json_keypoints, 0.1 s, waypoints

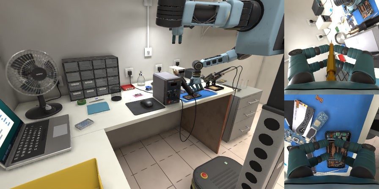R 442 -3 772, -1 -2 -100, -100 -4 1, 8, tips 19 -12 109, 19 12 109, -19 12 109, -19 -12 109. L 459 200 1170, 55 -42 -72, -57 43 -69, 4, tips 19 10 109, 19 -11 109, -19 -6 107, -19 6 107. Base. Camera -335 847 1214, 83 -41 -39, -45 -89 -2
{"right": {"points": [442.7, -0.5, 892.4, 456.0, -2.9, 772.4, 427.9, -4.1, 772.6], "thumb": [18.7, -12.2, 109.0], "index": [18.6, 12.2, 109.3], "middle": [-18.6, 12.0, 109.1], "ring": [-18.6, -12.0, 108.9]}, "left": {"points": [392.9, 250.1, 1256.5, 452.3, 205.0, 1161.7, 466.4, 194.4, 1178.6], "thumb": [18.5, 9.8, 108.8], "index": [18.6, -10.8, 108.8], "middle": [-18.6, -5.6, 107.2], "ring": [-18.6, 5.8, 106.9]}, "base": [0.0, 0.0, 0.000]}

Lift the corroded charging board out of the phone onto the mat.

{"right": {"points": [440.8, 0.0, 869.7, 454.8, -3.3, 749.8, 427.1, -4.6, 749.8], "thumb": [18.7, -11.6, 109.1], "index": [18.6, 12.3, 109.3], "middle": [-18.6, 12.0, 109.0], "ring": [-18.6, -11.9, 108.9]}, "left": {"points": [392.9, 250.4, 1256.4, 453.6, 204.4, 1163.2, 465.1, 195.7, 1177.0], "thumb": [18.5, 5.5, 105.9], "index": [18.6, -4.5, 104.0], "middle": [-18.6, -1.1, 103.8], "ring": [-18.6, 1.4, 104.0]}, "base": [-0.1, 0.0, 0.000]}
